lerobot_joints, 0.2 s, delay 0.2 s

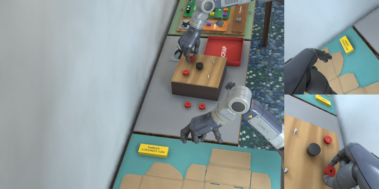R joints 44 81 -84 74 97 -61 -30, 584 -169 98, 0 -1 -100, 57 82 -1, 11, tips 17 28 124, 15 65 125, 7 44 64, -10 41 57, -22 41 52. L joints 61 55 -44 102 47 -98 7, 500 358 163, 0 0 -100, -100 0 0, 96, tips 15 12 123, 23 -106 124, 6 -106 125, -10 -40 66, -21 -39 60. Torso joints 515. Base. Camera 424 1342 1288, 19 -71 -67, -98 -17 -10
{"right_j1.pos": 44.4, "right_j2.pos": 80.9, "right_j3.pos": -83.7, "right_j4.pos": 74.2, "right_j5.pos": 96.6, "right_j6.pos": -60.9, "right_j7.pos": -30.0, "right_grip.pos": 11, "right_thumb_x.pos": 16.8, "right_thumb_y.pos": 28.3, "right_thumb_z.pos": 124.2, "right_index_x.pos": 15.1, "right_index_y.pos": 64.5, "right_index_z.pos": 125.0, "right_middle_x.pos": 6.9, "right_middle_y.pos": 43.9, "right_middle_z.pos": 63.7, "right_ring_x.pos": -9.5, "right_ring_y.pos": 40.7, "right_ring_z.pos": 57.0, "right_little_x.pos": -21.6, "right_little_y.pos": 40.9, "right_little_z.pos": 51.6, "left_j1.pos": 60.7, "left_j2.pos": 55.4, "left_j3.pos": -43.6, "left_j4.pos": 101.8, "left_j5.pos": 46.5, "left_j6.pos": -97.7, "left_j7.pos": 7.5, "left_grip.pos": 100, "left_thumb_x.pos": 15.1, "left_thumb_y.pos": 12.3, "left_thumb_z.pos": 123.0, "left_index_x.pos": 23.2, "left_index_y.pos": -105.5, "left_index_z.pos": 124.3, "left_middle_x.pos": 5.9, "left_middle_y.pos": -106.2, "left_middle_z.pos": 125.3, "left_ring_x.pos": -10.3, "left_ring_y.pos": -39.9, "left_ring_z.pos": 66.3, "left_little_x.pos": -21.3, "left_little_y.pos": -38.9, "left_little_z.pos": 60.0, "t1.pos": 514.5, "forward.pos": 0.0, "left.pos": 0.0, "turn_left.pos": 0.0}

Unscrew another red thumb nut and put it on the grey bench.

{"right_j1.pos": 27.0, "right_j2.pos": 81.2, "right_j3.pos": -75.1, "right_j4.pos": 41.4, "right_j5.pos": 109.5, "right_j6.pos": -92.0, "right_j7.pos": -87.4, "right_grip.pos": 0, "right_thumb_x.pos": 14.0, "right_thumb_y.pos": 40.4, "right_thumb_z.pos": 121.1, "right_index_x.pos": 17.0, "right_index_y.pos": 52.7, "right_index_z.pos": 122.0, "right_middle_x.pos": 6.9, "right_middle_y.pos": 44.9, "right_middle_z.pos": 62.5, "right_ring_x.pos": -10.6, "right_ring_y.pos": 41.7, "right_ring_z.pos": 56.2, "right_little_x.pos": -21.3, "right_little_y.pos": 41.0, "right_little_z.pos": 51.3, "left_j1.pos": 60.6, "left_j2.pos": 55.5, "left_j3.pos": -43.7, "left_j4.pos": 101.7, "left_j5.pos": 46.5, "left_j6.pos": -97.7, "left_j7.pos": 7.5, "left_grip.pos": 100, "left_thumb_x.pos": 15.1, "left_thumb_y.pos": 12.0, "left_thumb_z.pos": 123.1, "left_index_x.pos": 23.3, "left_index_y.pos": -105.6, "left_index_z.pos": 124.3, "left_middle_x.pos": 6.0, "left_middle_y.pos": -106.2, "left_middle_z.pos": 125.3, "left_ring_x.pos": -10.4, "left_ring_y.pos": -39.9, "left_ring_z.pos": 66.7, "left_little_x.pos": -21.7, "left_little_y.pos": -38.7, "left_little_z.pos": 60.2, "t1.pos": 514.5, "forward.pos": 0.0, "left.pos": 0.0, "turn_left.pos": 0.0}
